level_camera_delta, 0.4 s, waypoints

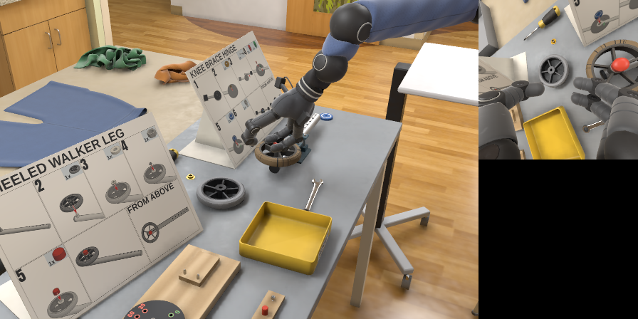R 56 612 1097, -55 83 12, 73 40 56, 45, tips 0 -35 159, 15 33 160, -15 33 160. Base. Camera 1585, 0 51 86, 100 -1 0

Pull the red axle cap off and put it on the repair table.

R558505598504531476501t500500500i500499500m500499500
